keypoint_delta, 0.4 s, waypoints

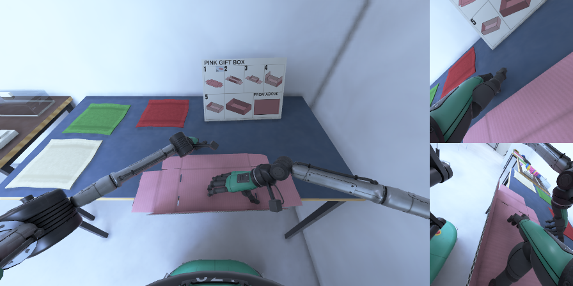R 63 559 235, -8 99 -7, -98 -7 17, 96, tips 15 -36 106, 21 130 107, 4 131 108, -13 130 105, -31 125 84. L -91 571 434, -1 100 -1, 1 -1 -100, 0, tips 64 -96 79, 23 -80 105, 5 -84 111, -13 -78 105, -32 -69 91. Base. Head 0 44. Camera 575, 0 74 67, 100 0 0

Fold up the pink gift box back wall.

R497512499t499500500i500500500m500500500r500501500l500500500 L500500499500500502500500502t500500500i500500500m500500500r500499501l500500500 B500500499 E501500
